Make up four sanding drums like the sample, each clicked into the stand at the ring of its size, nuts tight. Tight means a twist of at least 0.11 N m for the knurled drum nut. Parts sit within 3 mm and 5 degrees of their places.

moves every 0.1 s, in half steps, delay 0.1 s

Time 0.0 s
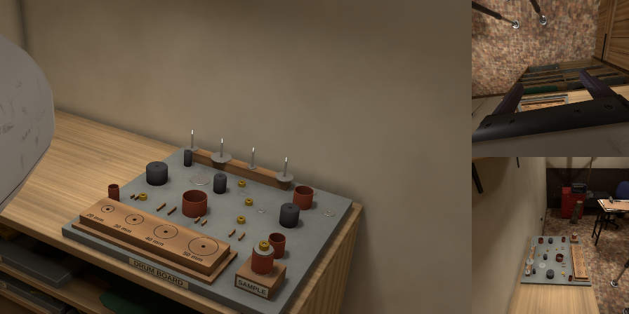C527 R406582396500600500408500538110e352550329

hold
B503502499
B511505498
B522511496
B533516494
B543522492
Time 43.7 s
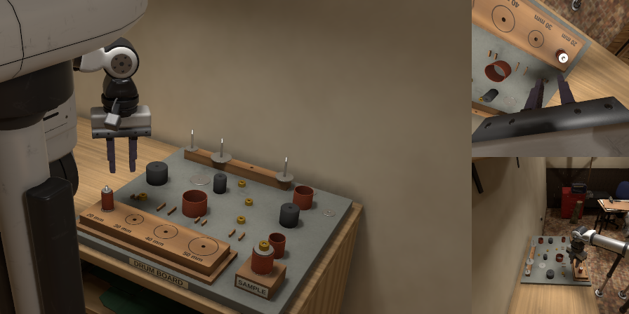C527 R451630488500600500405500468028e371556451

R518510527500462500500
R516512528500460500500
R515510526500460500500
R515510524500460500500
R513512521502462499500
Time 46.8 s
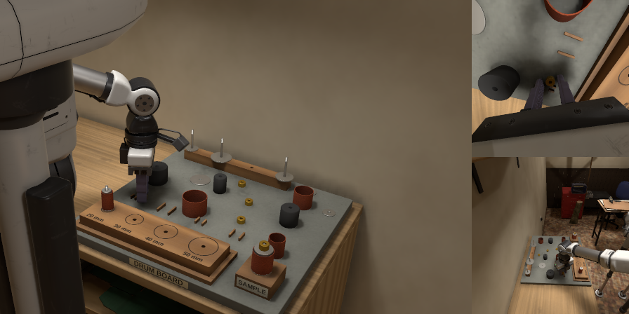C527 R458654500499600500506500400028e382563465

hold
R499498498500500500482
hold
R500500500
hold
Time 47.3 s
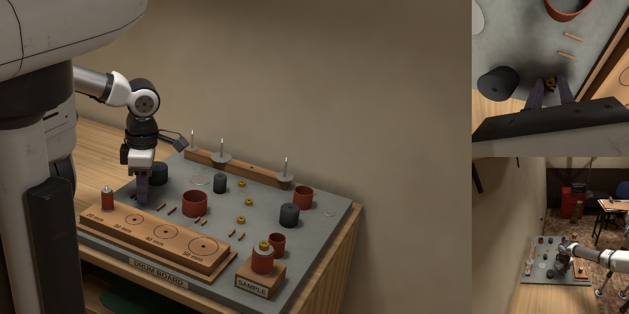C527 R458654500499600500506500400018e382562465

hold
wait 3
R500490500
R499478498
R496458495
R493442488500498500500
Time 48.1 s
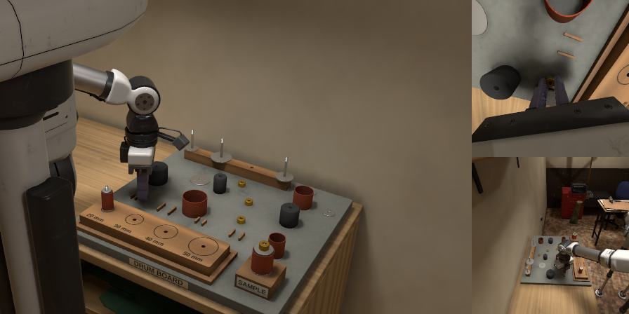C527 R458652500500600500506500400016e382561464

R481436471500484500500
R474438454500468500500e461478454
R464440441500460500500e447494442
R459444433498460501500e443506437
R459452433498460501500e447508438
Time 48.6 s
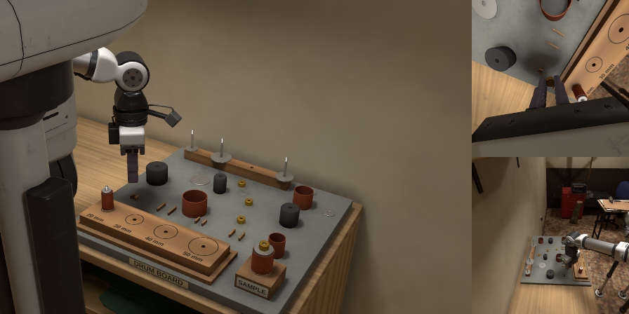C527 R452635490500600501527501404016e371555451

R463462439498460501500e458500442
R472482453500458500500
R479500466500458500500
R488512481498460501500
R494516492498456501500e497502497
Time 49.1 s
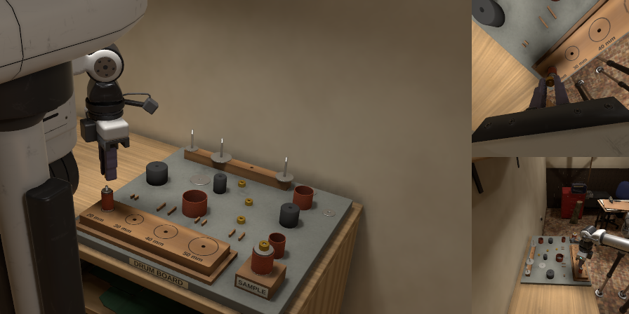C527 R445629478500600501557501418016e365554440

R499512498500430500500e493522505
R500504500502408499500e494514500
R500500500500430500500
R500500500500468500500
hold
